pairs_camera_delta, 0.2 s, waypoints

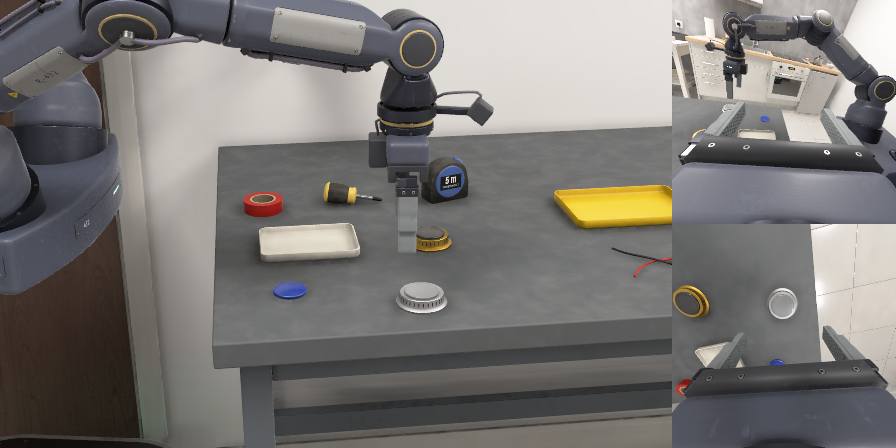R 85 -1 1171, 1 92 38, -3 38 -92, 110. L -74 -261 1437, -10 45 -89, -99 -15 3, 110. Camera 564, -1 -92 -39

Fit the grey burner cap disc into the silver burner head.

R: position x=-8 y=-11 z=-5 rotation rx=+0.1 ry=-0.1 rz=+0.2 | L: position x=+0 y=+0 z=+0 rotation rx=+0.0 ry=+0.0 rz=+0.0
